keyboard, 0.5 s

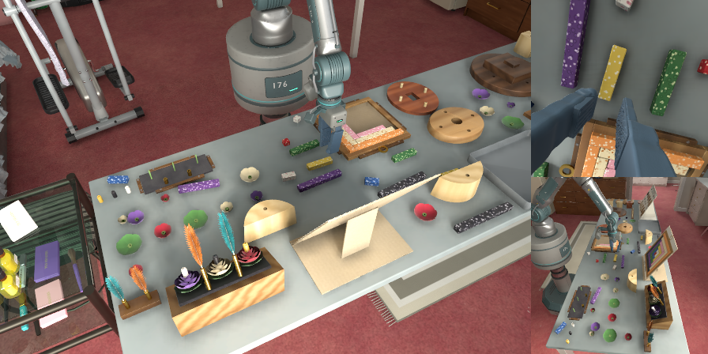R 143 797 883, 1 100 0, -39 1 92, 27. Base. Camera 860, -3 73 69, 100 5 0

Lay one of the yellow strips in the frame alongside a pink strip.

> a20 f4 s15
